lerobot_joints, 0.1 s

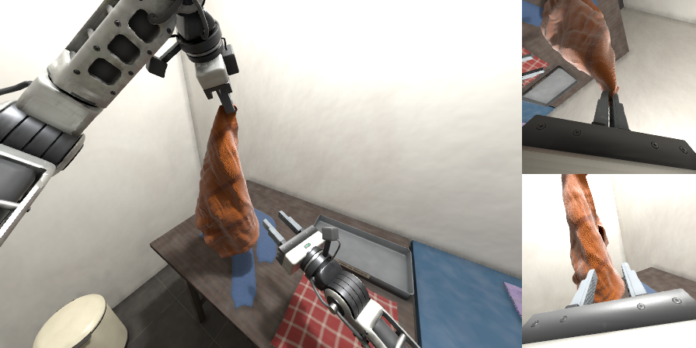R joints 17 19 -44 108 -157 9 3, 478 56 1059, 66 74 14, 75 -66 0, 44. L joints 105 35 -58 90 -110 106 161, 534 182 1334, 63 -2 -78, 72 39 57, 4. Torso joints 483. Base. Head 12 28. Camera 129 19 1384, 86 18 -47, 21 -98 0
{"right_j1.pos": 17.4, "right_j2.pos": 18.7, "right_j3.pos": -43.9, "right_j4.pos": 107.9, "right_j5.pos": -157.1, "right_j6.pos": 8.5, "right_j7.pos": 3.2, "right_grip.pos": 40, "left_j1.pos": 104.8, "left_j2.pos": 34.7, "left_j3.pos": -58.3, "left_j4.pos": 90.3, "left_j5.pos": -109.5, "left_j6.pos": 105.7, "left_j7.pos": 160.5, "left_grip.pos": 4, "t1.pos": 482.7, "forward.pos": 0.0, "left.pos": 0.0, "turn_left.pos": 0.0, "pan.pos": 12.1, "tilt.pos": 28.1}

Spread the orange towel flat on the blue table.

{"right_j1.pos": 17.4, "right_j2.pos": 18.7, "right_j3.pos": -43.9, "right_j4.pos": 107.9, "right_j5.pos": -157.0, "right_j6.pos": 8.5, "right_j7.pos": 3.1, "right_grip.pos": 40, "left_j1.pos": 104.8, "left_j2.pos": 34.7, "left_j3.pos": -58.3, "left_j4.pos": 90.4, "left_j5.pos": -109.5, "left_j6.pos": 105.8, "left_j7.pos": 160.7, "left_grip.pos": 0, "t1.pos": 482.7, "forward.pos": -0.3, "left.pos": 0.0, "turn_left.pos": 0.0, "pan.pos": 12.1, "tilt.pos": 28.1}
